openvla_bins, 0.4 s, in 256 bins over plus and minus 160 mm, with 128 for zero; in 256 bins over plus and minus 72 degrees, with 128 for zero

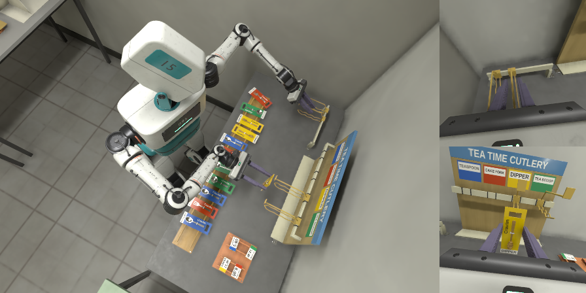R 214 160 1157, 86 50 6, -45 82 -34, 54. L 502 -207 1386, 69 57 44, -46 82 -33, 26. Base. Camera 1311, 5 -35 -93

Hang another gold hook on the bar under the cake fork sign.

153 141 128 128 128 128 103 139 137 136 128 128 127 0 128 128 128
